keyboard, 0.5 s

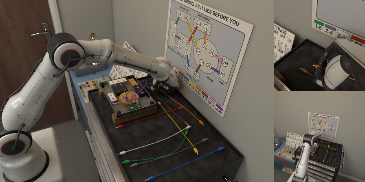R 114 728 985, -32 90 28, 77 8 63, 0, tips 25 53 153, 26 81 155, 9 64 90, -14 60 80, -31 59 73. Base. Camera 740, 0 60 80, 100 0 0

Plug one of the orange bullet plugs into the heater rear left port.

> d1 r15 thumb 0 1 -1 index 0 -1 -1 middle 0 -1 4 ring 1 -2 3 little 0 -1 3
